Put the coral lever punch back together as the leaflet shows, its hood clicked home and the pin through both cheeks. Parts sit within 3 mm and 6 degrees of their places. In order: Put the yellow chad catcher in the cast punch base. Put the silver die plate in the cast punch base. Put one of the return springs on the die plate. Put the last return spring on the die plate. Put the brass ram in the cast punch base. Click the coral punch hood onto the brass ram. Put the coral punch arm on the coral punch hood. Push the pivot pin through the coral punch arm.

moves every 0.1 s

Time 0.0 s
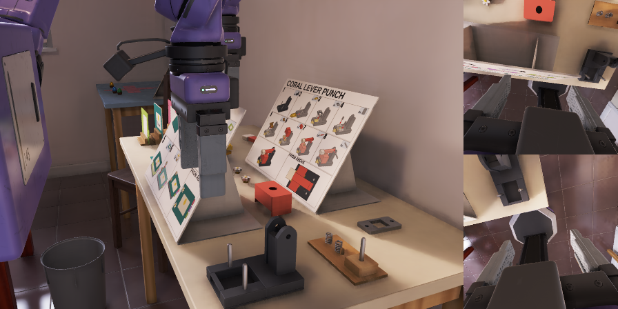C518 R489545365500600500532500405094e462453295 L495535450500600500531500405094e416454464

hold
R500498500 L500498500
R500492500e500492500 L500492500e500492500
R500484500e500483500 L500484500e500483500
R500475500e500476500 L500475500e500476500
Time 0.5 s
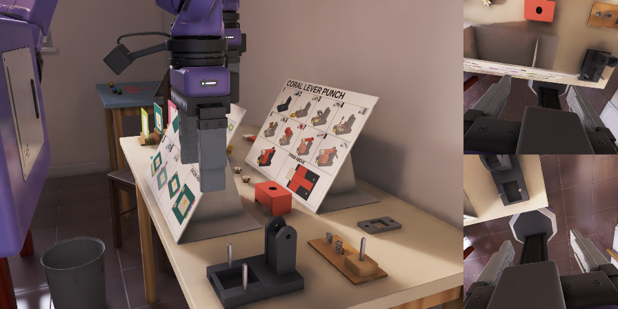C518 R490543365500600500532500405094e462451295 L495532450500600500531500405094e416451464

R499470500e498474499 L499470500e499473499
R500469500e498474498 L500469500e498473499
R500472500e499474499 L500472500e499474500
R500474500e500474500 L500474500e500475500
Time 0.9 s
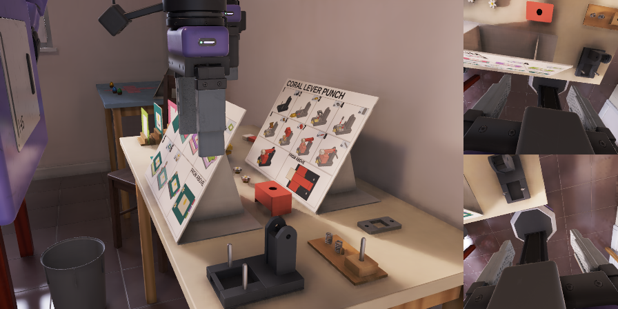C518 R489532365500600500532500405094e461442294 L495522450500600500531500405094e416442464

R500474500e500474500 L500474500e500475500
R500475500e500474500 L500475500e500475500
R500474500e500475500 L500474500e500475500
R500476500e500475500 L500476500e500475500
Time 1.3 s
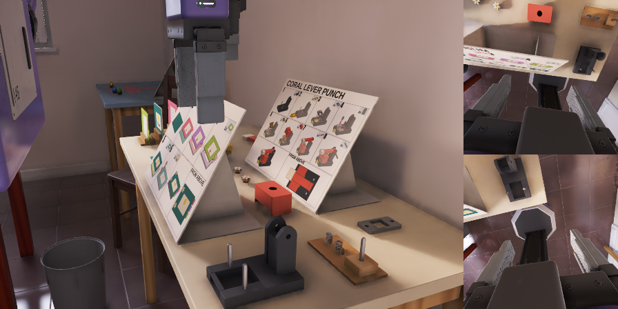C518 R489523365500600500532500405094e461432294 L495513450500600500531500405094e416433464

R500480500e502476502 L500480500e501476501
R500488500e503481502 L500488500e502482501
hold
hold
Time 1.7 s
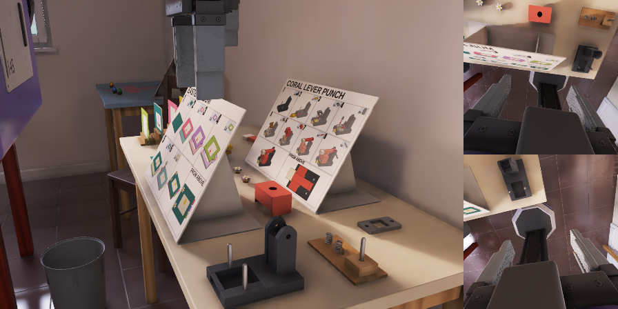C518 R489518365500600500532500405094e462426295 L495508450500600500531500405094e416426464

hold
hold
hold
B500500503
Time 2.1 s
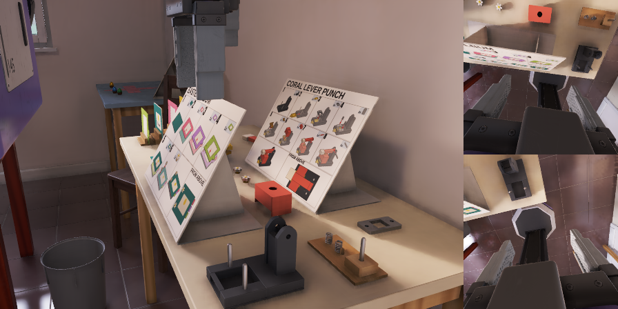C518 R489518365500600500532500405094e462426295 L495508450500600500531500405094e416426464

B500500510
B500500519
B500500529
L499500501 B500500538
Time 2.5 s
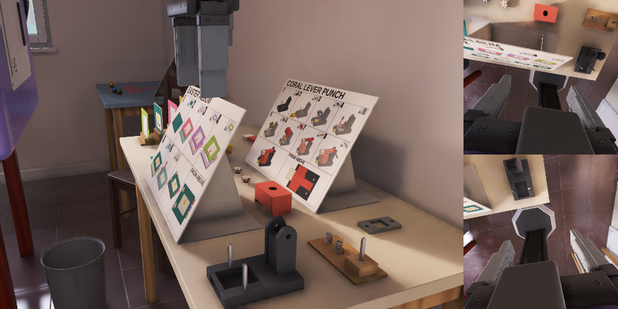C518 R490518369500600500536500407094e466426298 L491508455500600500536500407094e412426465

B500500546
L499500501 B500500552
L499500501 B500500559
R500500501 B500500566
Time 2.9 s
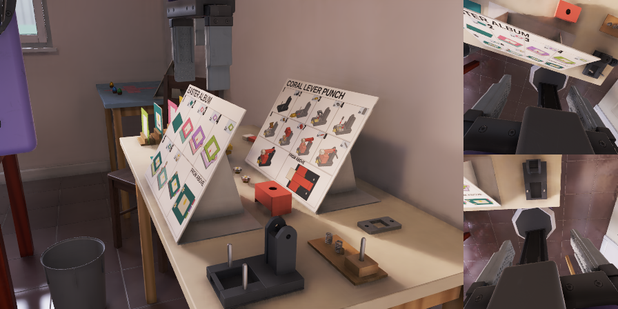C518 R489518383500600500550500414094e476426309 L476508468500600500550500413094e397426466

B500500571
B500500575
B500500578
L499499500 B500500580
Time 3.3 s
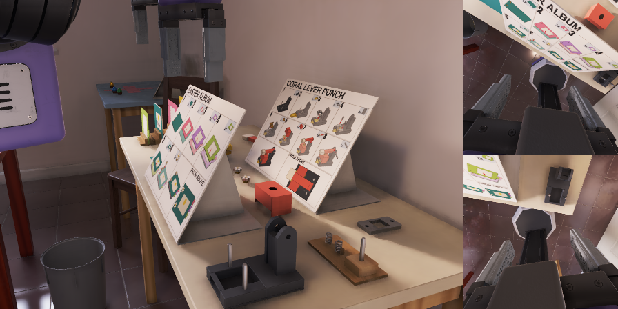C518 R483518403500600500568500427094e488426328 L452508483500600500568500427094e375426463

B500500581
B500500582
B500500581
B500500579
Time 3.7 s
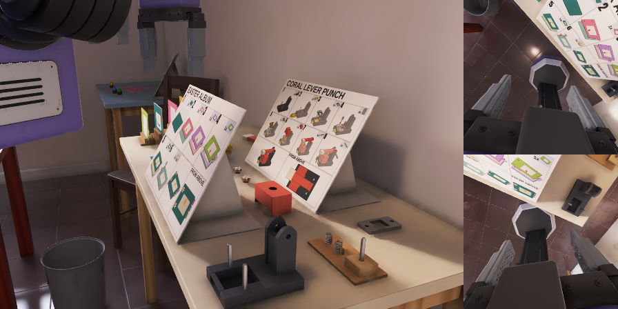C518 R473518423500600500584500446094e496426351 L423508492500600500584500446094e353426454

B500500576
B500500572
B500500567
B500500562
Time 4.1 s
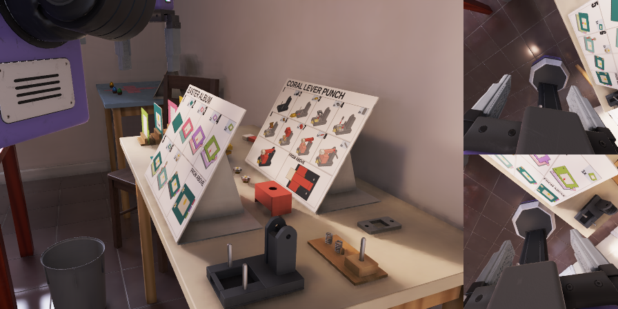C518 R460518437500600500594500466094e497426372 L396508494500600500594500465094e336426442

B500500555
B500500547
L501500500 B500500539
R501500499 B500500531
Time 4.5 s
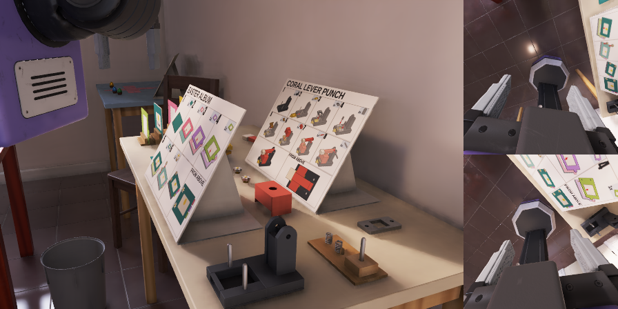C518 R449518445500600500598500480094e496426387 L377508492500600500598500480094e326426431

L502500500 B500500522
B500500513
B501500505
B509500500
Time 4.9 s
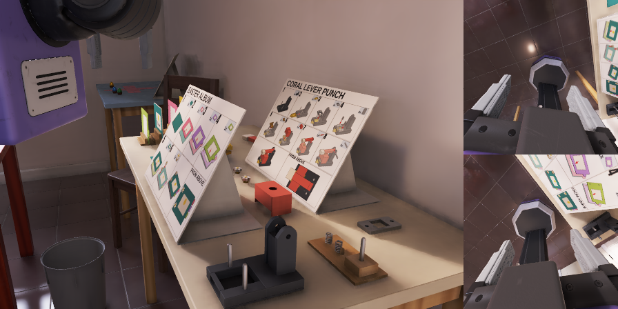C518 R446518447500600500599500484094e495426391 L372508491500600500599500484094e324426428

R501500500 L501500500 B521500499
B534500499
B545500500
B554500500
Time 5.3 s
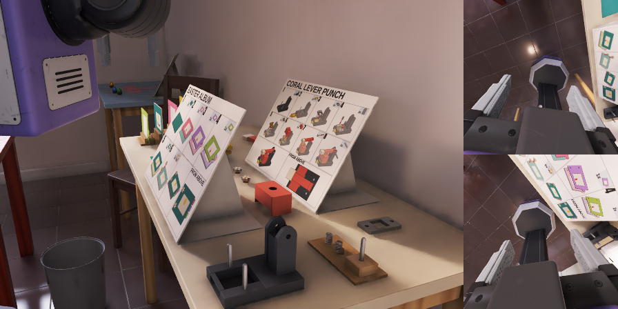C518 R448518460500600501599500484094e498426404 L375507504500600500599500484094e326426442

B559500500
B562500499
B562500499
B560500500
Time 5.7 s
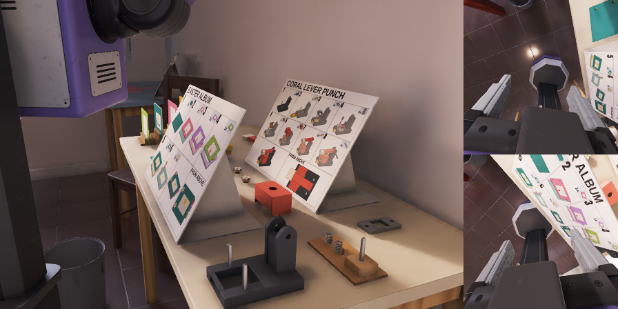C518 R452518487500600500599500484094e502426430 L379508531500600500599500484094e330426468

B554500500
B545500500
B534500500
B522500500
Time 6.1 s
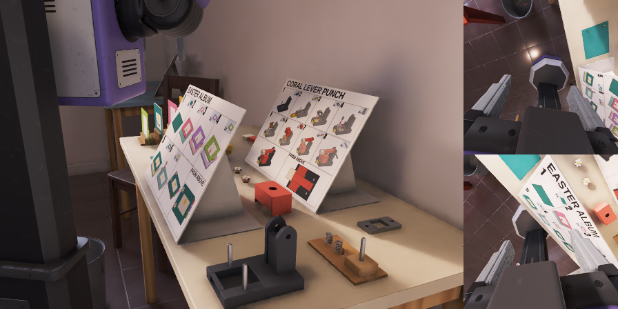C518 R456518508500600499599500484094e505426450 L382508552500600499599500484094e334426487

hold
B501500495
B499500486
B500500475
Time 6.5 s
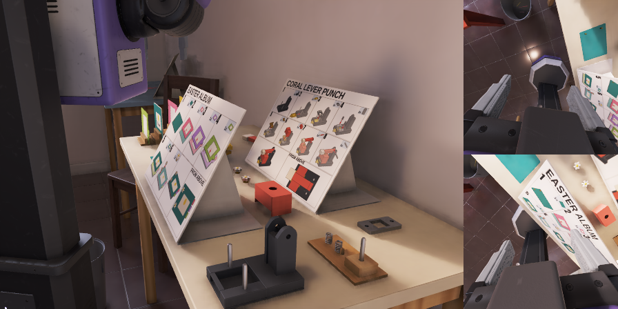C518 R457518507500600500598500482094e506426450 L384507553500600500598500482094e335426491

L502501502 B500500465
R502501502 B500500456
L502500501 B500500447
B500500440
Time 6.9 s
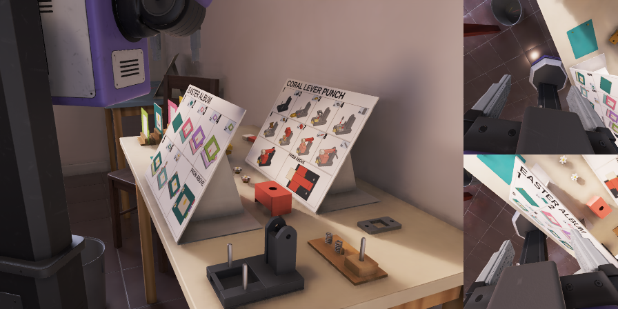C518 R467518502500600500595500470094e507426438 L401508556500600500595500470094e343426500

B500500434
L501499499 B500500429
R501500500 B500500424
B500500421
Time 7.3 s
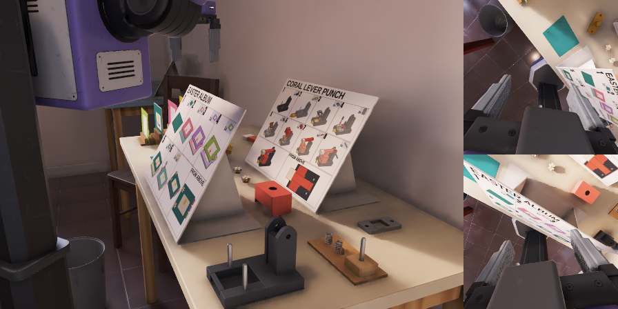C518 R480518488500600500587500451094e506426417 L427508555500600500587500450094e360426513

B500500420
B500500420
B500500420
B500500422
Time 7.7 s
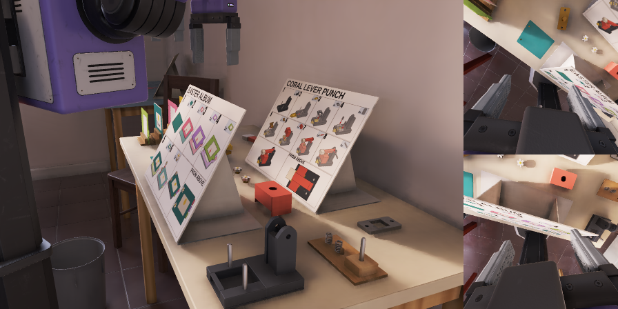C518 R492518469500600500572500431094e500426394 L456508547500600500572500431094e381426522

B500500427
B500500432
B500500438
L499500500 B500500445
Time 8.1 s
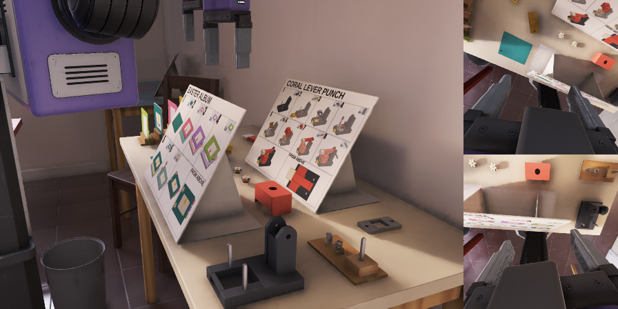C518 R498518451500600500557500418094e490426376 L479508535500600500556500417094e400426527

B500500453
B500500461
L499500501 B500500471
R499500501 B500500482
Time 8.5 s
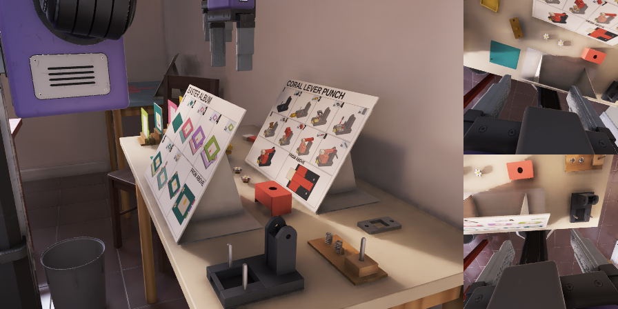C518 R499518440500600500546500411094e483426367 L491508525500600500546500411094e412426527

B500500492
R499500502 L499500501
L499500501
hold
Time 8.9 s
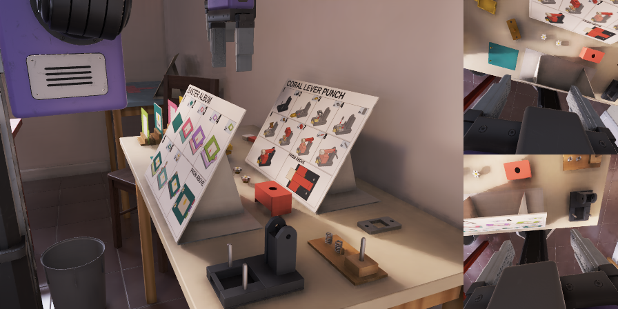C518 R499518439500600500545500411094e482426366 L492508524500600500545500410094e413426527

hold
hold
L500501508500500500460
L499504518500502500460
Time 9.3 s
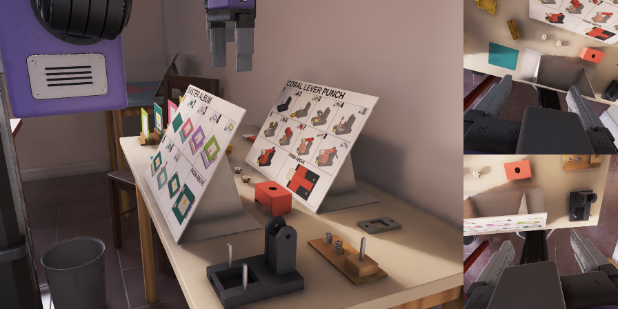C518 R499518439500600500545500411094e482426366 L492508525500600500545500411077e413426527

L498518532502509501460
L498533543504518501474
L498544549506526503500
L498548550507531503500e510526532
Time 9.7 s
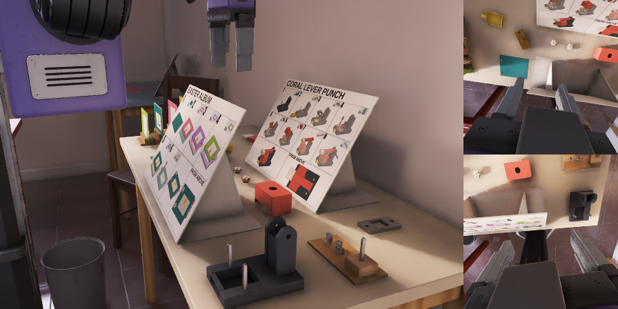C518 R499518439500600500545500411094e482426366 L492517538499600504528504404054e415431535

L497547548507533504500e509528531
L497545546507534504500e509528528
L497542543507534505500e509527524
L498541542507534506500e510527521
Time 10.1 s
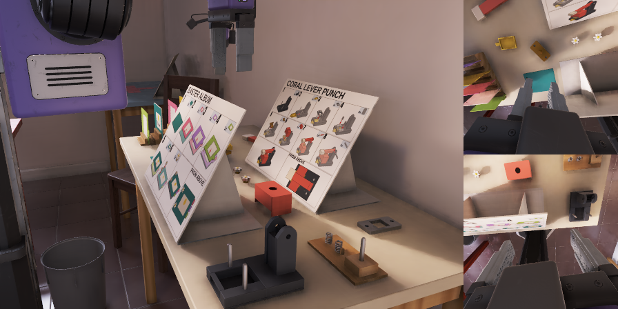C518 R499518439500600500545500411094e482426366 L491533555496599512487512402028e418441545

L498540541507533507500e510528520
L498540540507533508500e510528518
L498539540507533509500e510529516
L498540541507533509500
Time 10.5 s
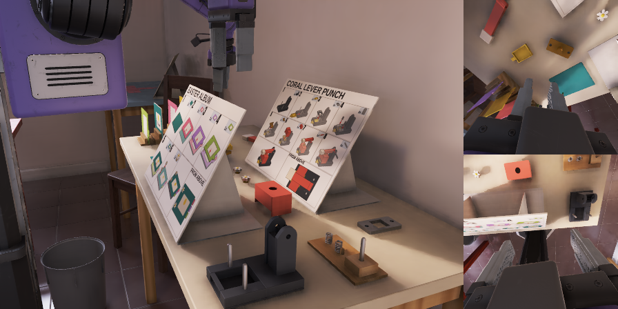C518 R499518439500600500545500411094e482426366 L491547569494597522448515416028e422451551

L498540542506533510500
L498541542506533511500
L498544544505532511500
L498547547505532512500
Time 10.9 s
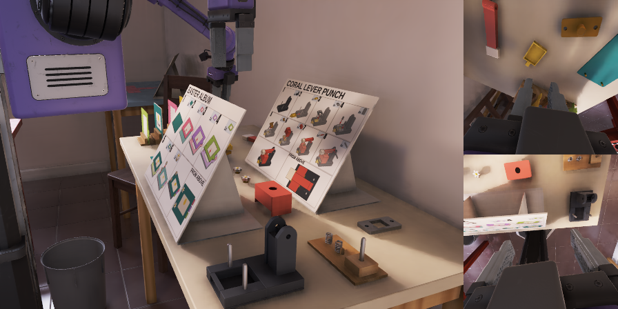C518 R499518439500600500545500411094e482426366 L490562584492595531418511444028e427463556

L498549549505530512500
L499550548505527511500e516545505
L499548542504519507500e514546504
L499544535502510504500
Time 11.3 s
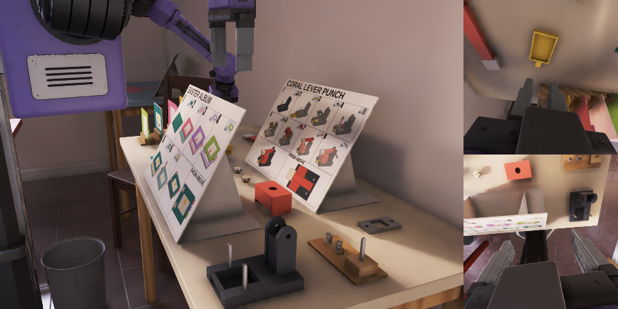C518 R499518439500600500545500411094e482426366 L490580601490592538404501473028e433478557

L499535523
L500525513
L501514505
hold
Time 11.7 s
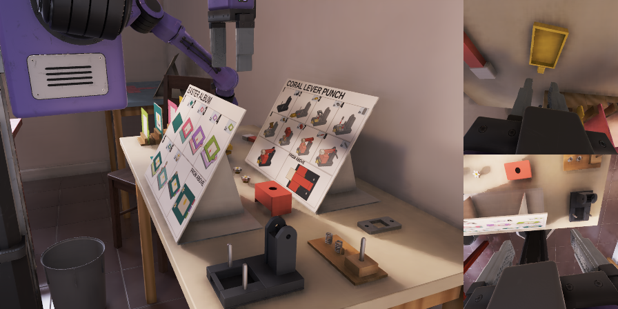C518 R499518440500600500545500411094e482426366 L490590607490591539403499476028e436488557

hold
hold
hold
hold
L499509505
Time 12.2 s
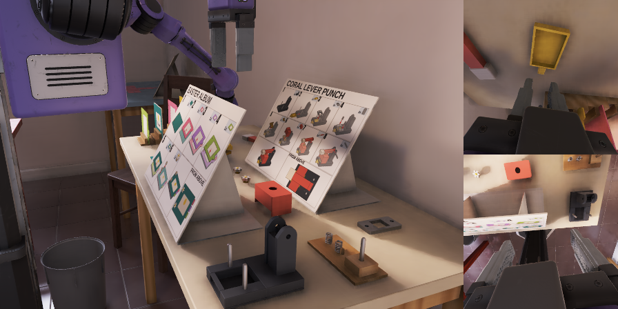C518 R499518439500600500545500411094e482426366 L490590608490591540403500476028e436488557

L498518509
L498524510500501499500
L499524508
L499520505
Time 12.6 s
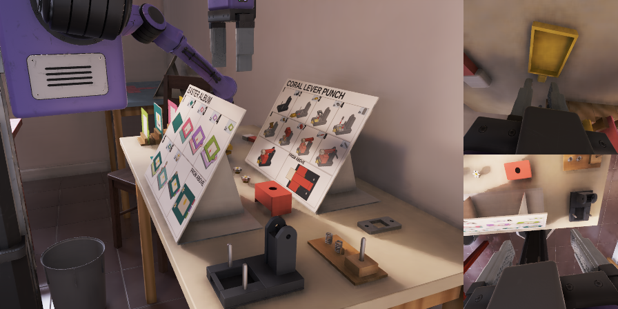C518 R499518440500600500545500411094e482426366 L489598611491591539403500477028e438495555

L500516502
L500510500
hold
hold
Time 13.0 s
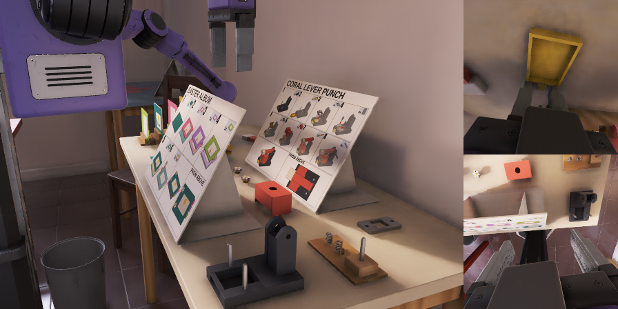C518 R499518439500600500545500411094e482426366 L489602611491591540403501477028e439499554

hold
L500500500500500500472
hold
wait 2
L499499500
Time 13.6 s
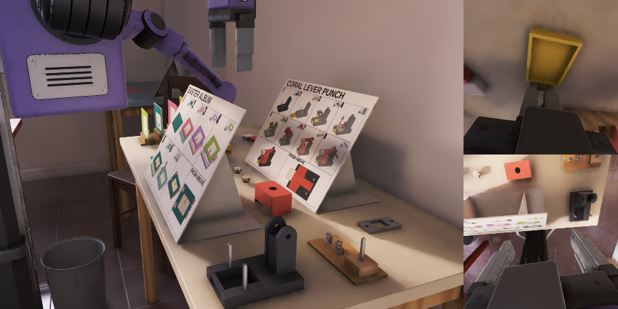C518 R499518439500600500545500411094e482426366 L489602611491591540403501477013e439499554

L499495500
L500489500
L500483500
L500480500
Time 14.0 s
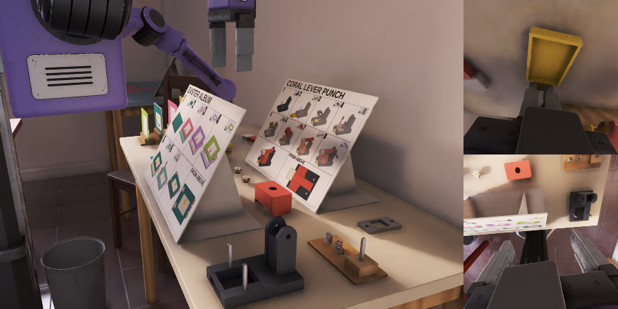C518 R499518440500600500545500411094e482426366 L489599611491591540403501477013e438496555

L500481500
L500485500
L500491500
hold
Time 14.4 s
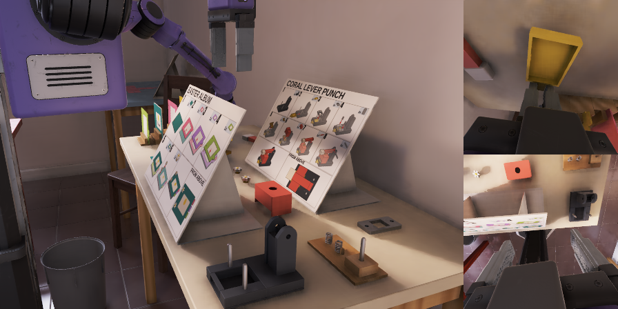C518 R499518439500600500545500411094e482426366 L489593611492591540403501477013e437492556

hold
hold
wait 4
L500489495500499500500e493491504
L500478489499496498500e491481506
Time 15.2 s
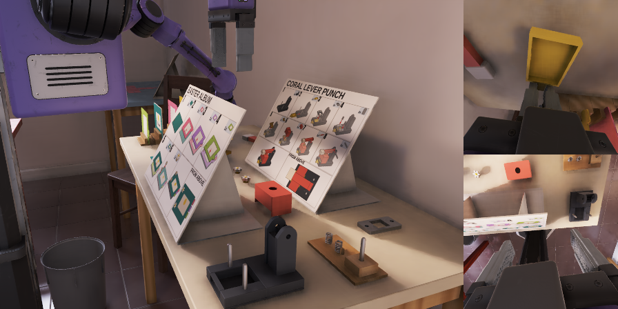C518 R499518440500600500545500411094e482425366 L489591610491591539403501476013e436491557

L500468475497488495500e486467506
L499465461494479492500e484463505
L499466452492473490500e483462503
L499471450490469490500
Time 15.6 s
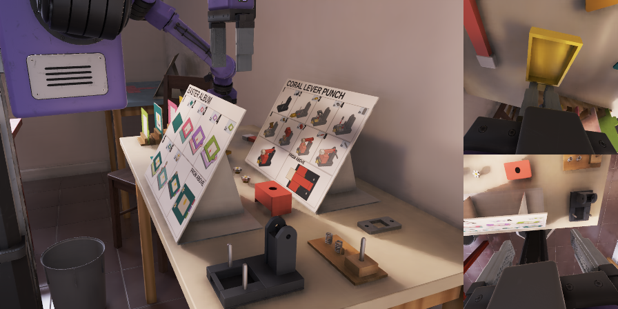C518 R499518439500600500545500411094e482425366 L489580597493595531412509453013e431478559

L498476452490468491500
L499478453490468491500
L498479454490467493500
L499479454489467494500
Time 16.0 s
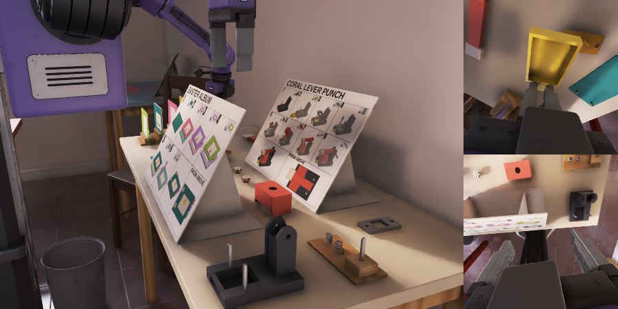C518 R499518440500600500545500411094e482426366 L489572581493598517438509422013e426469558

L499480455489467495500e490482497
L499480454489467496500e490483497
L499479453489467497500e491482496
L499477451489467498500e493480494
